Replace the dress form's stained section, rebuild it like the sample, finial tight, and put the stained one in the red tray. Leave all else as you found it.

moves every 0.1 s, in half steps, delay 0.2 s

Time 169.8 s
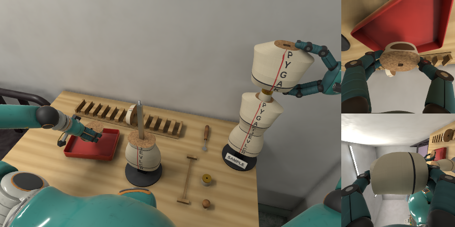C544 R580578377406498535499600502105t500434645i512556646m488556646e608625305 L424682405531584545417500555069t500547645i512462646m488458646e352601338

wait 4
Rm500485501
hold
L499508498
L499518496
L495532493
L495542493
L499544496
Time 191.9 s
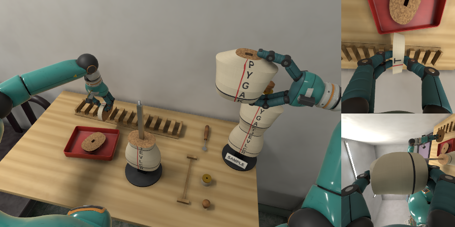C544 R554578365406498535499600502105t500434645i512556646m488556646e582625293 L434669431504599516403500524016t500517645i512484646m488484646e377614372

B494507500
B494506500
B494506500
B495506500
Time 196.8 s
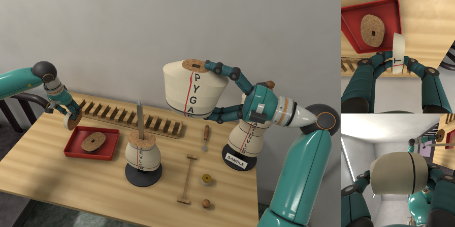C544 R523578351406498535499600502105t500434645i512556646m488556646e551625278 L403669417504599516403500524016t500517645i512484646m488484646e346614357

B494506500
Li500524488m500523489 B494506500
B495506500
B496505500
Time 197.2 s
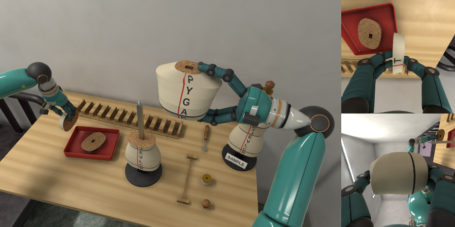C544 R519578349406498535499600502105t500434645i512556646m488556646e547625277 L399669415504599516403500524016t500517645i512484646m488484646e342614355

B496504500
B496504500
B496504500
B497503500
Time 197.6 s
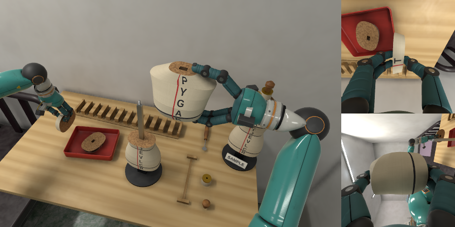C544 R516578348406498535499600502105t500434645i512556646m488556646e544625275 L396669414504599516403500524016t500517645i512484646m488484646e339614354

B498502500
B499502500
hold
B499500500
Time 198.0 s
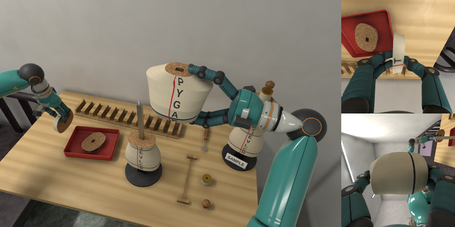C544 R514578347406498535499600502105t500434645i512556646m488556646e542625274 L395669413504599516403500524016t500517645i512484646m488484646e337614353

hold
hold
hold
hold
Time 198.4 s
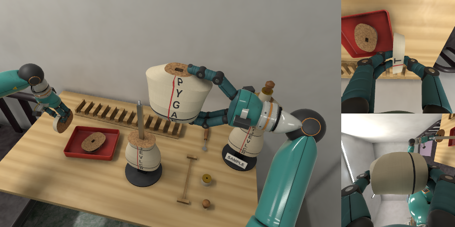C544 R514578346406498535499600502105t500434645i512556646m488556646e542625274 L394669413504599516403500524016t500517645i512484646m488484646e337614353

hold
hold
hold
hold
hold
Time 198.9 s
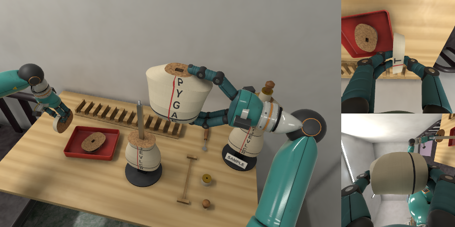C544 R514578346406498535499600502105t500434645i512556646m488556646e542625274 L394669413504599516403500524016t500517645i512484646m488484646e337614353

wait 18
L509488490506514504500
L518474480512532510500
L532456467521556518500
L545442455529576526500
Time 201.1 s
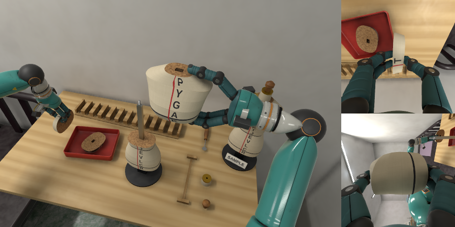C544 R514578347406498535499600502105t500434645i512556646m488556646e542625274 L396667412503598519405497532016t500517645i512484646m488484646e337614353

L551434449531586533500
L553434448532588539500
L555434448532586546500
L556436449531584550500
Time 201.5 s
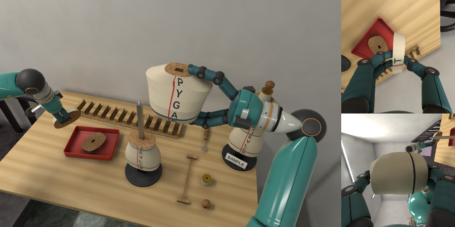C544 R514578346406498535499600502105t500434645i512556646m488556646e542625274 L406654402500592539441468575016t500517645i512484646m488484646e337607352

L555438452528580553500e543448495
L555438454526578559500e550444492
L556440456526574563500
L556442456525572568500
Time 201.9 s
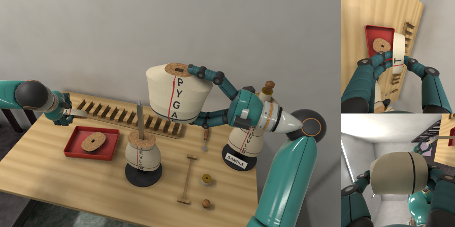C544 R514578346406498535499600502105t500434645i512556646m488556646e542625274 L418640392498580560512441580016t500517645i512484646m488484646e344597351

L557442458524570570500
L558446459525566572500
L560448461526562576500
L561450463527560578500e565444463
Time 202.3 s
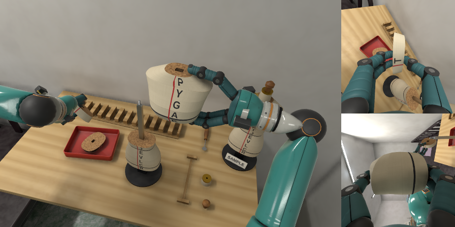C544 R514578346406498535499600502105t500434645i512556646m488556646e542625274 L431626383497566575577453544016t500517645i512484646m488484646e357585348

L561452464525556580500e566448459
L563454464526552582500
L567458467529548585500
L567460469532544586500
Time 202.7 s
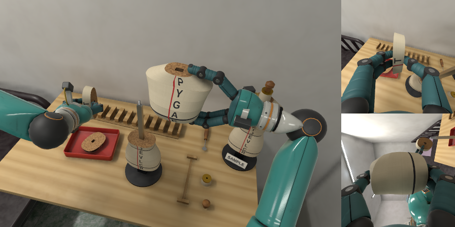C544 R514578346406498535499600502105t500434645i512556646m488556646e542625274 L445615375500548588600505498016t500517645i512484646m488484646e371574341

L570462470535540587500
L572464469537536589500
L575468472540532592500
L575472477542526589500
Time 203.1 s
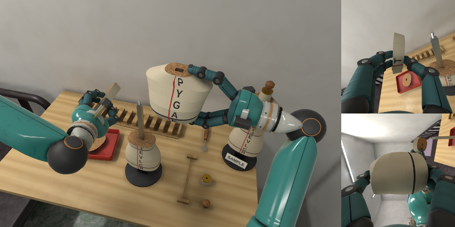C544 R514578346406498535499600502105t500434645i512556646m488556646e542625274 L460606369505526596570568478016t500517645i512484646m488484646e386566330

L567482486537518578500
L555490499531514561500
L534504511518508538500
L513516519508504516500
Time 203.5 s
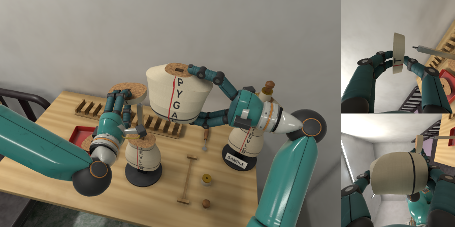C544 R514578346406498535499600502105t500434645i512556646m488556646e542625274 L476600365513503599513599495016t500517645i512484646m488484646e401563317

L504520516
L502514506
L500508500
hold
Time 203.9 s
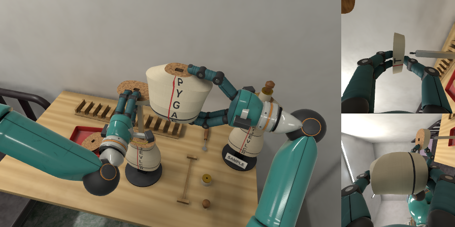C544 R514578347406498535499600502105t500434645i512556646m488556646e542625274 L479603368516498599501600501016t500517645i512484646m488484646e405566315

hold
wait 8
Ri500487500
hold
Rt500515503
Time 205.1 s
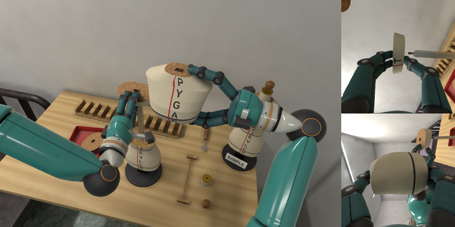C544 R514578346406498535499600502105t500434645i512556646m488556646e542625274 L479603368516499599501600501016t500517645i512484646m488484646e405566315

Ri500487501
hold
hold
hold
hold
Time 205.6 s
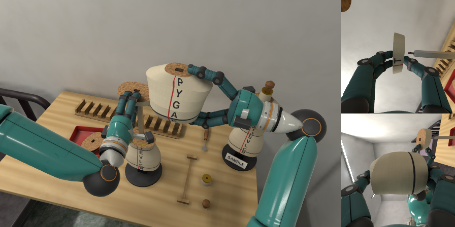C544 R514578346406498535499600502105t500434645i512556646m488556646e542625274 L479603368516499599501600501016t500517645i512484646m488484646e405566315

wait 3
L504500500498500501500
L507502502
Ri500486501 L505504502498500501500
L505506502498502501500
L503508501
L500508500
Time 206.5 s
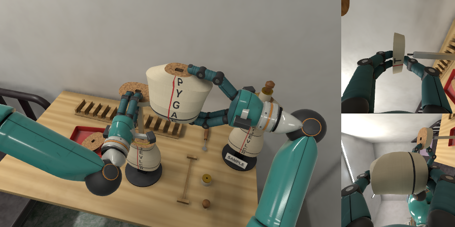C544 R514578346406498535499600502105t500434645i512556646m488556646e542625274 L480604368516500599501600500016t500517645i512484646m488484646e406567316

L499510498
L500510500
L500510500
L498508501
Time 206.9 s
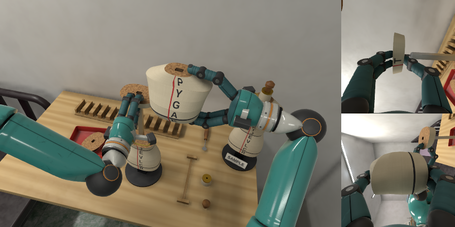C544 R514578346406498535499600502105t500434645i512556646m488556646e542625274 L481606368517501599500600499016t500517645i512484646m488484646e406568316

L498508501
L500510500
L500510500
L500508500
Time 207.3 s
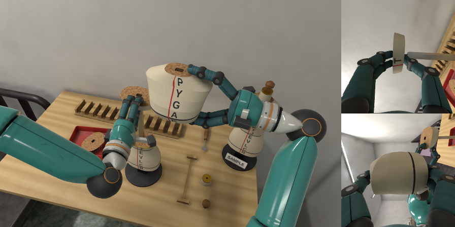C544 R514578346406498535499600502105t500434645i512556646m488556646e542625274 L481608368517500599500600499016t500517645i512484646m488484646e407569316

L499510498
L499510498
L500510500
Rt500514502 L500510500
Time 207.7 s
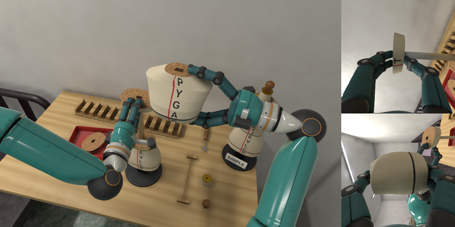C544 R514578346406498535499600502105t500434645i512556646m488556646e542625274 L481610368517500599500600499016t500517645i512484646m488484646e407570317

L500508500
L500506500
hold
hold
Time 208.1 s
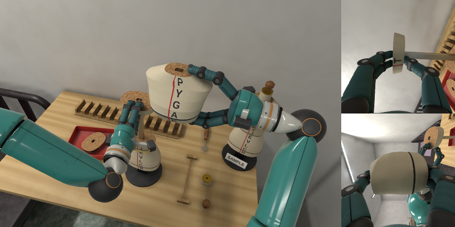C544 R514578346406498535499600502105t500434645i512556646m488556646e542625274 L481612368517500599500600499016t500517645i512484646m488484646e408571317

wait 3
L500508500
L500520500
L501534497500498500500
L499544498t500473487i500523489m500522490
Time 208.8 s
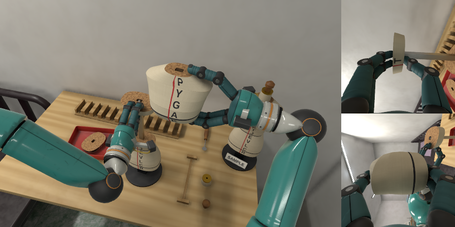C544 R514578346406498535499600502105t500434645i512556646m488556646e542625274 L481613368517500599500600499016t500517645i512484646m488484646e408571317

L500552500
L500556500
L501556497
L499554498
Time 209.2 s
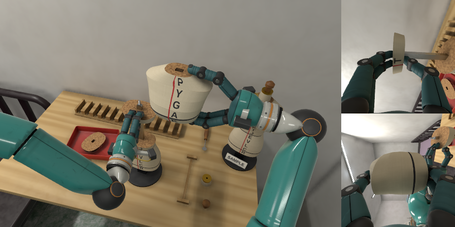C544 R514578346406498535499600502105t500434645i512556646m488556646e542625274 L481622368516500599500600499016t500517645i512484646m488484646e412577318

L499554498
L499550498500498500500
L500540500
L500532500
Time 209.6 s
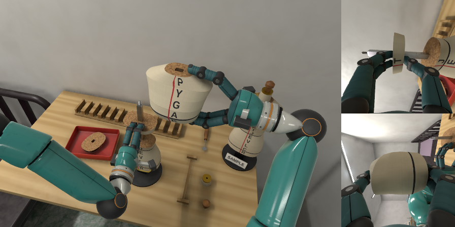C544 R514578346406498535499600502105t500434645i512556646m488556646e542625274 L481635368516500599500600499016t500517645i512484646m488484646e416584319

L500520500
L500512500
L500506500
hold
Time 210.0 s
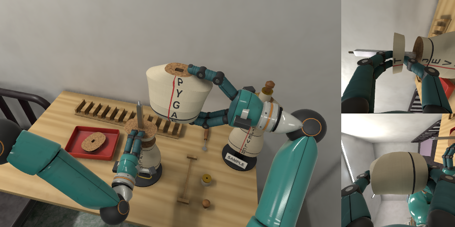C544 R514578346406498535499600502105t500434645i512556646m488556646e542625274 L481642368515500599500600500016t500517645i512484646m488484646e418590319

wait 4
Lt500482492i500516493m500515494
Lt500496499i500504499m500504499
Lt500501500i500499500m500499500
Lt500502500i500498500m500498500
Lt500503500i500497500m500497500
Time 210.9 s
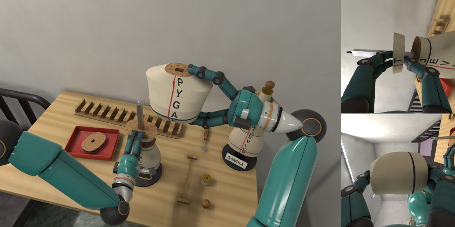C544 R514578346406498535499600502105t500434645i512556646m488556646e542625274 L481643368515500599500600500017t500518645i512484646m488484646e419590320

hold
Li500498500m500498500
hold
L499500498
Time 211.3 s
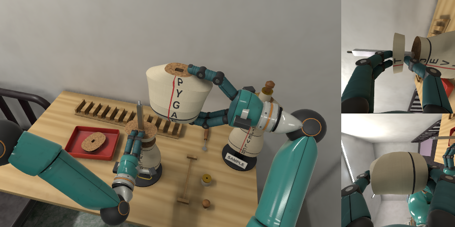C544 R514578346406498535499600502105t500434645i512556646m488556646e542625274 L481643368515500599500600500023t500521646i512481646m488481646e419590320

L499500496
L500500494
L498504490
L498506488
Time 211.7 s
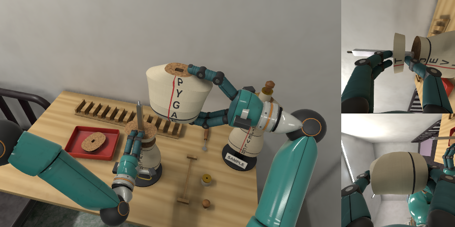C544 R514578346406498535499600502105t500434645i512556646m488556646e542625274 L481643367515500599500600500025t500522646i512480646m488480646e419590319

L498508490
L499508492
L499510492
L498510490
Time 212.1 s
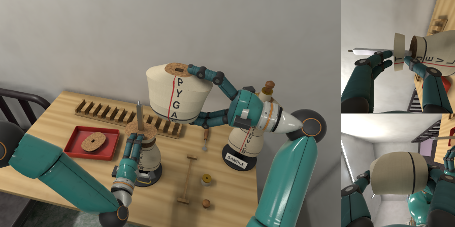C544 R514578346406498535499600502105t500434645i512556646m488556646e542625274 L480644365515500599500600500025t500522646i512480646m488480646e419591319

L498510490
L498508490
L498504488
L498502488
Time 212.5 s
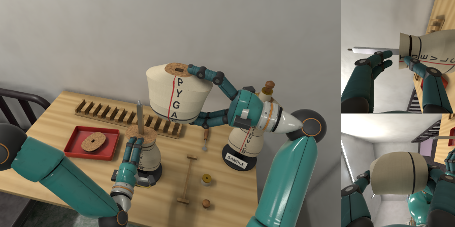C544 R514578346406498535499600502105t500434645i512556646m488556646e542625274 L480646363515500599500600500025t500522646i512480646m488480646e420592318

L498500488i500499500m500499500
L498498488
Lt500501500
hold
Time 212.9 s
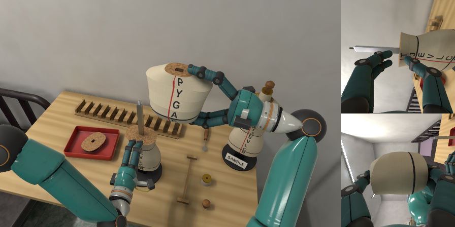C544 R514578346406498535499600502105t500434645i512556646m488556646e542625274 L479647360515500599500600500025t500522646i512479647m488479646e421592317

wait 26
L498500501i500499500m500499500
L490498502t500509500i500491500m500491500
L479496506t500517500i500482500m500482500
L461492515t500524500i500476500m500476500
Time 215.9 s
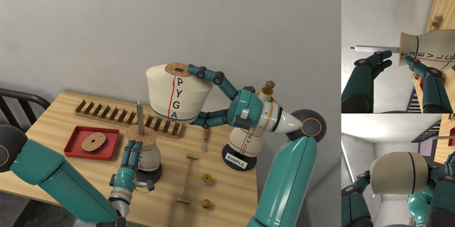C544 R514578346406498535499600502105t500434645i512556646m488556646e542625274 L479647360515500599500600500027t500523646i512479647m488479647e421592317

L447490519499500498500t500527500i500473500m500473500
L446488516494502496500t500528500i500472500m500472500
R498500501 L452490509486504492500t500527499i500474500m500474500
R495502504 L464490501477506483500t500520499i500479499m500479499
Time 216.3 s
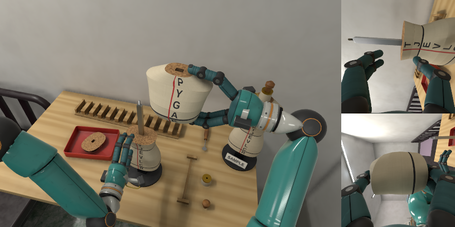C544 R514578346406498535499600502105t500434645i512556646m488556646e542625274 L471645362516501599501600499073t500546646i512456647m488456647e416588321

R492504512 L475492495465506475500t500512499
R483508523 L479494491460508472500
R474514533 L479494489459508470500
R468516540i500486501 L481494488456506467500
